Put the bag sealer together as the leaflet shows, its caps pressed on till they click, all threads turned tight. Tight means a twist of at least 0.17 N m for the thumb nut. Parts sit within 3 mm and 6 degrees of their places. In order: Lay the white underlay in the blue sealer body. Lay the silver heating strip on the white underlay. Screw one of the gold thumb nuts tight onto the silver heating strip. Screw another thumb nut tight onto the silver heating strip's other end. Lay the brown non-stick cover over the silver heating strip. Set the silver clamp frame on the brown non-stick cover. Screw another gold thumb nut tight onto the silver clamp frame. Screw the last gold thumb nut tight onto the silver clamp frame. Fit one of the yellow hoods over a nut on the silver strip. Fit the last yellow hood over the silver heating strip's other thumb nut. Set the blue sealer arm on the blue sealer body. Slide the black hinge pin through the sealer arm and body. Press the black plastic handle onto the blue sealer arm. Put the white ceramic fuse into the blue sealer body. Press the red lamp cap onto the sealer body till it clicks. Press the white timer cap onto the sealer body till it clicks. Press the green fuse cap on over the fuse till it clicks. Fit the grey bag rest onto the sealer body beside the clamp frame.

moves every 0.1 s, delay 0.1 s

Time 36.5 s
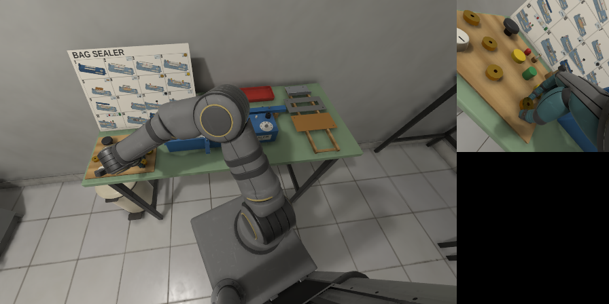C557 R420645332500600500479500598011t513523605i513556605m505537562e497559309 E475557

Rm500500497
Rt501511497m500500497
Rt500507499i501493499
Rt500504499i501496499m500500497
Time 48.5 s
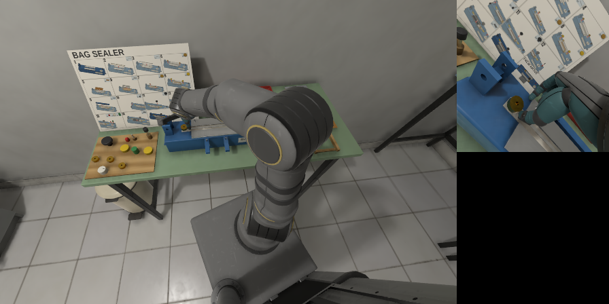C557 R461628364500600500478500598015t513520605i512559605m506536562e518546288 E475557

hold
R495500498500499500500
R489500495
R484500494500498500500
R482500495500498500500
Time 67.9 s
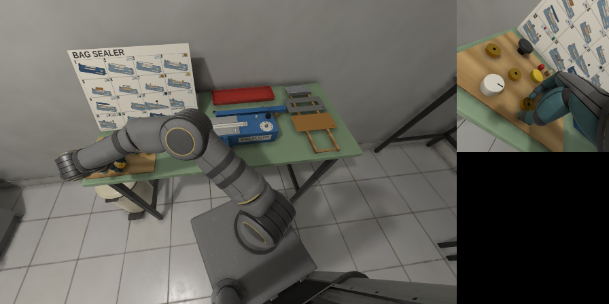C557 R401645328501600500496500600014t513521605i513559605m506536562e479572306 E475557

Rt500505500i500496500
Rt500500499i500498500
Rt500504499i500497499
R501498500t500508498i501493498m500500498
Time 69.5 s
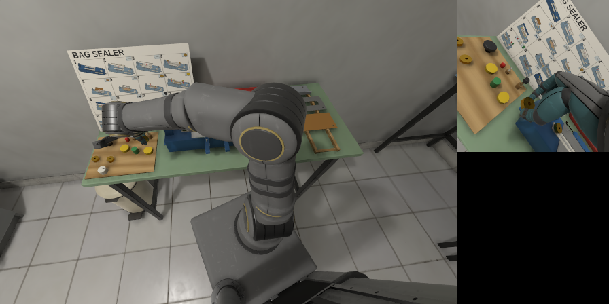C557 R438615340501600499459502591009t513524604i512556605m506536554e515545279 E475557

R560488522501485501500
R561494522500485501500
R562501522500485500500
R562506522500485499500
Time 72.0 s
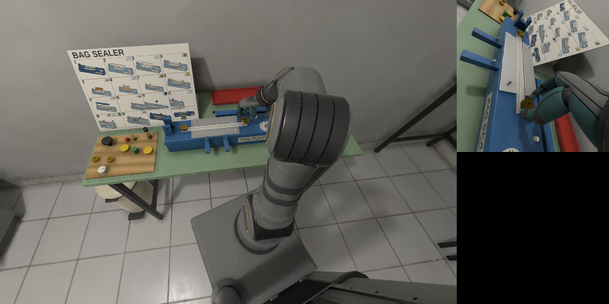C557 R515625367499600501411499546009t513524604i512556605m506537553e524546288 E475557

R499503502
R499504502
R500505501500504500500
R500504500500522500500
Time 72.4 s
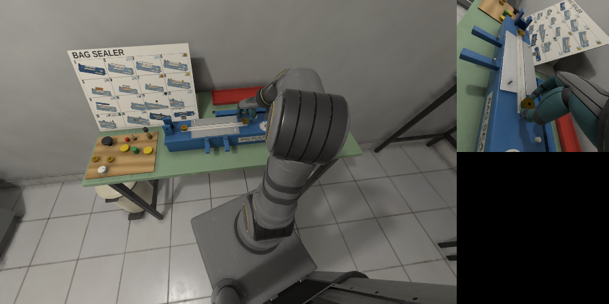C557 R515627367499600501411499546009t513524604i513555605m506537553e524546289 E475557

R500502500500543500500
R500500499499557500500
R500500499499559501500
R500500500500544501500e494500473
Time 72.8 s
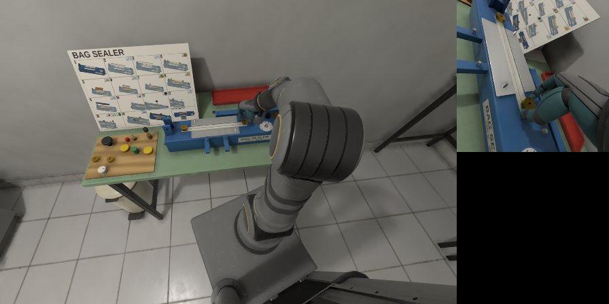C557 R515628367499600500443500582009t511525604i512556605m506537553e525545277 E475557

hold
R501500501501508500500
hold
hold
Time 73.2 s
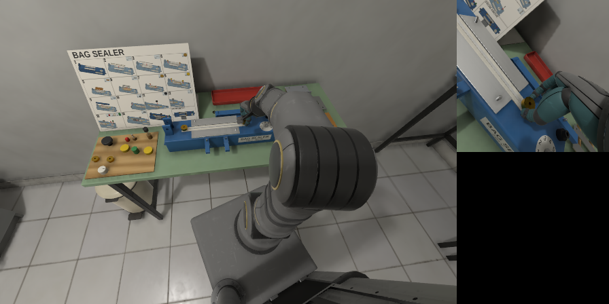C557 R515628367498600501470499595009t512525604i512556605m506537553e523545273 E475557

R492500499499500499500t502507499i501491498m500500499
R486500496t501503499i501496499
R487500489499499499500t500500499i500501500m500500501
R495499485t500499500m500500501
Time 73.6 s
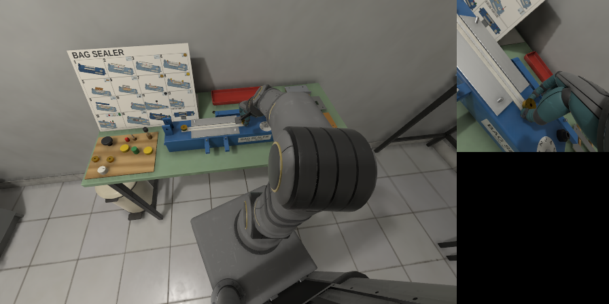C557 R511628365499600500470500595006t512527603i513554604m506537553e523545272 E475557

R506499491499498500500t500494501i500505501m500500503
R512499500499498500500m500500505
R516501507
R519501508500498499500t500498500i499501500m500499504
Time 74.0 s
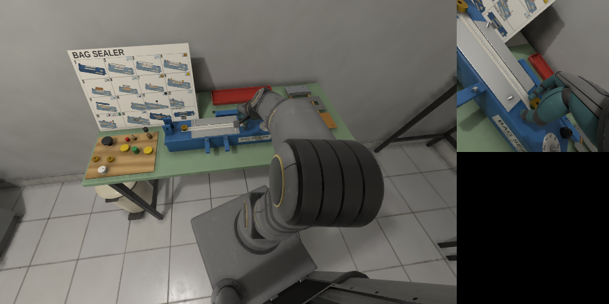C557 R513627363499600500468500595013t512522604i514559605m506537557e523545270 E475557

R523501507
R521501506500498500500i498493499
R510500515i499491499
R496500525500498500500i500493499
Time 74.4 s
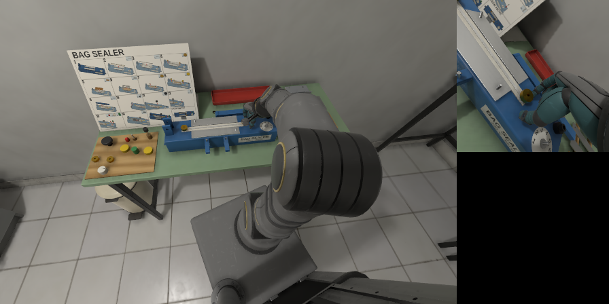C557 R519628365500600500466500594015t512520604i512561605m506536559e524545274 E475557

R487500521500498500500i500499500m499500501
R484500508m499500502
R484499496501498500500i500502500
R483500493500498500500t501500500
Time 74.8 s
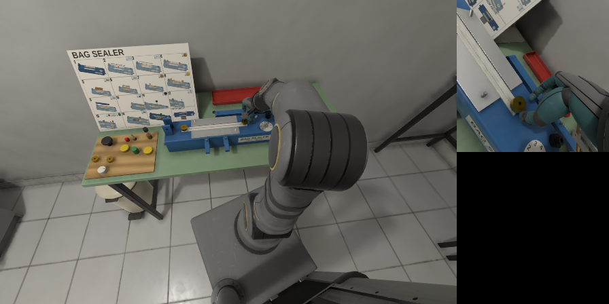C557 R515627371500600500463500593015t508519604i512559605m505536561e523545278 E475557

R480500494500498500500t505500500
R480500494500498500500t508503500
R490500485500498500500t509507500
R504500476500498500500t506509500
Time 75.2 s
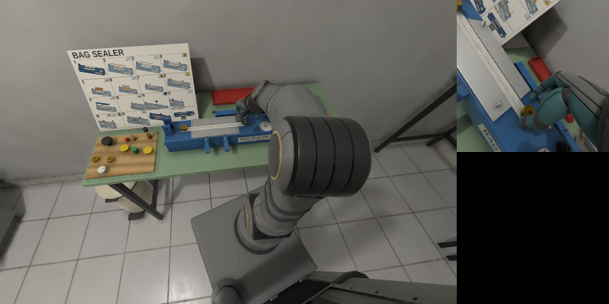C557 R510627368500600500461500592017t513518604i512559605m505536561e523545275 E475557

R514500480t500503500m500500501
R517500494500498500500t498500500
R517500507499498500500
R518500510500498500500
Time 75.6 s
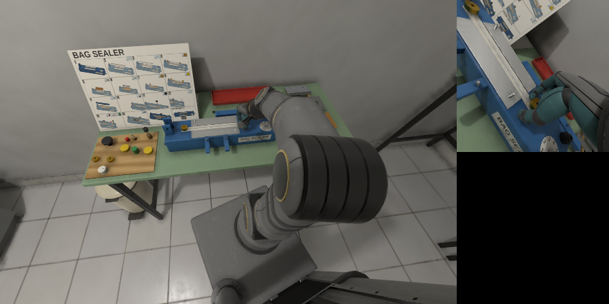C557 R513627363500600500459500591015t514520604i513561605m505536562e524545272 E475557

R522501508500499500500
R520501507500498500500i499492500
R508501516i500491500
R494500525499498500500i501492499
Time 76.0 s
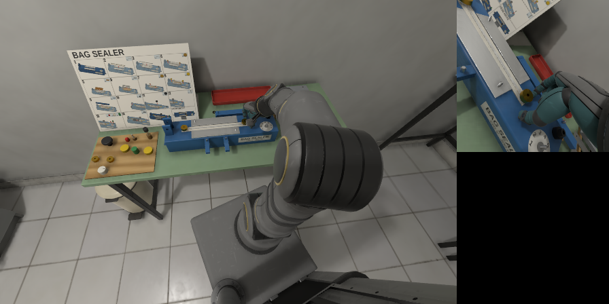C557 R520627367500600500456500590015t513520604i512560606m505536562e525545276 E475557

R485500520500498500500i500498500
R483500506500498500500i500501500
R484499494501498500500
R484500491500498500500
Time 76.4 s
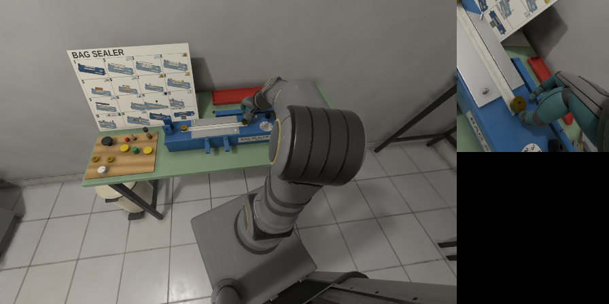C557 R516628371500600500455500589015t510519604i513558605m505536562e524545279 E475557

R481500492500498500500i500501500
R481500492500498500500t507504500
R492500485500498500500t507507500
R506500477t505508500
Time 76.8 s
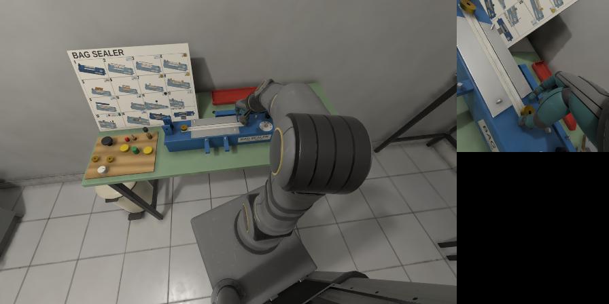C557 R510628367500600500452500588017t513518605i513559605m505536562e524545276 E475557

R516500482500498500500t500502500
R517500496500498500500
R516500508499498500500t498499500
R517500511499498500500
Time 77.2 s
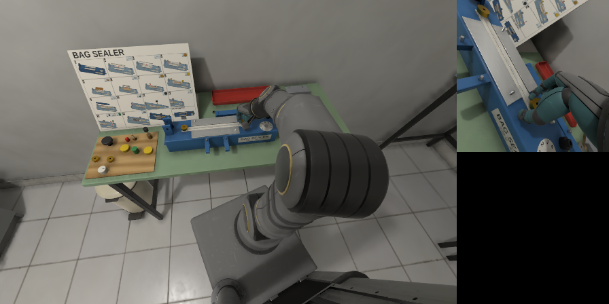C557 R514628363500600500450500586015t514520605i514560606m505536562e525545273 E475557

R521500510
R520501510500499500500i499493499
R507501517500499500500i500490499
R492500524500498500500i500491499
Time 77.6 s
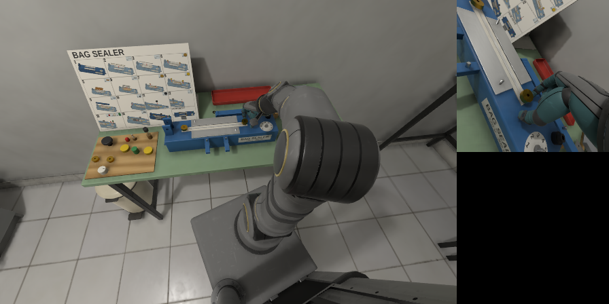C557 R520628366500600500448500586016t513520605i513561606m505536562e525545278 E475557

R482500518500498500500i500498500
R482500504500498500500i500501500
R485500493500498500500
R485500490500498500500
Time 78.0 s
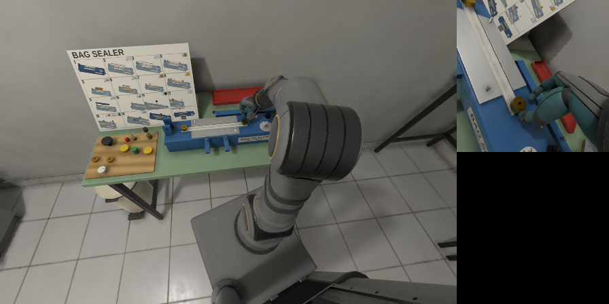C557 R515628371500600500446500584015t510519605i513558605m505536562e524545281 E475557

R481500491500498500500i500501500
R481500490500498500500t507504500
R493500483500498500500t508508499
R509500477500498500500t506509499
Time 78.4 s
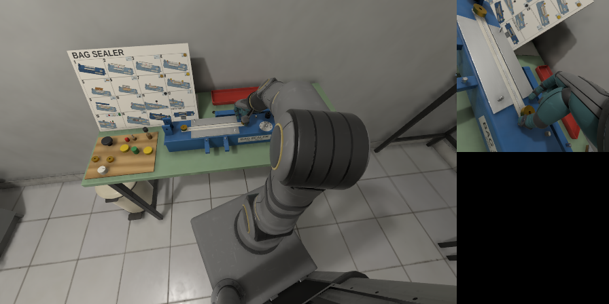C557 R510628368500600500444500583019t512516605i513559605m505536562e524545278 E475557

R519500484500498500500t501502500
R518500498500498500500t498499500
R515500509499498500500
R516500512500498500500
